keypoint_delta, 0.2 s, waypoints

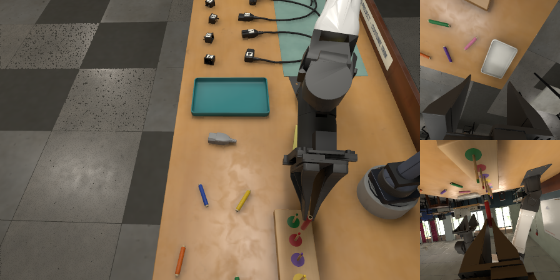R 134 465 186, -10 40 -91, 99 2 -10, 8. L -33 464 -70, -5 100 -2, 12 -2 -99, 75. Camera 593, -4 81 58, 100 5 0

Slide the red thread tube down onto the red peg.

R499506502506500499497500500 L500500500
